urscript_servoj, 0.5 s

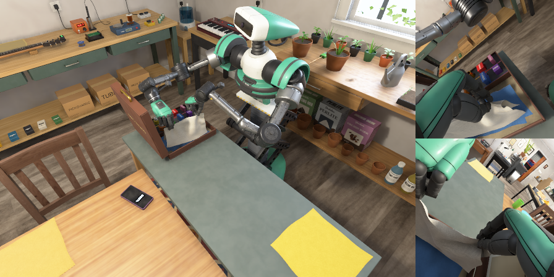R joints 76 32 -49 76 99 -82 -54, 575 -78 933, 0 16 -99, 1 99 16, 0, tips 15 41 126, 23 52 126, 5 51 126, -10 42 56, -22 42 51. L joints 70 21 -55 109 79 -83 -16, 409 -74 932, -1 -1 -100, 1 100 -1, 0, tips 14 -41 123, 23 -52 126, 6 -51 125, -10 -43 56, -22 -42 51. Torso joints 193. Base. Camera 996 783 1717, -44 -59 -68, -78 63 -4
servoj([1.3241, 0.5536, -0.8527, 1.3342, 1.7326, -1.4362, -0.9353]) # right
rq_move(255) # right
set_thumb([0.015, 0.041, 0.126]) # right
set_index([0.023, 0.052, 0.126]) # right
set_middle([0.005, 0.051, 0.126]) # right
set_ring([-0.010, 0.042, 0.056]) # right
set_little([-0.022, 0.042, 0.051]) # right
servoj([1.2235, 0.3670, -0.9517, 1.9015, 1.3704, -1.4489, -0.2719]) # left
rq_move(255) # left
set_thumb([0.014, -0.041, 0.123]) # left
set_index([0.023, -0.052, 0.126]) # left
set_middle([0.006, -0.051, 0.125]) # left
set_ring([-0.010, -0.043, 0.056]) # left
set_little([-0.022, -0.042, 0.051]) # left
set_torso([0.193])
set_base([0.000, 0.000, 0.0000])

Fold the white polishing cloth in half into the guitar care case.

servoj([1.3303, 0.4861, -0.8568, 1.3283, 1.7654, -1.3593, -0.9006]) # right
set_thumb([0.018, 0.071, 0.113]) # right
set_index([0.019, 0.037, 0.120]) # right
set_middle([0.004, 0.036, 0.118]) # right
set_little([-0.021, 0.041, 0.051]) # right
servoj([1.2053, 0.4909, -0.8633, 1.9795, 1.4633, -1.4980, -0.3086]) # left
set_thumb([0.018, -0.063, 0.113]) # left
set_index([0.020, -0.038, 0.120]) # left
set_middle([0.005, -0.040, 0.119]) # left
set_little([-0.021, -0.042, 0.051]) # left
set_base([0.000, 0.000, -0.0001])
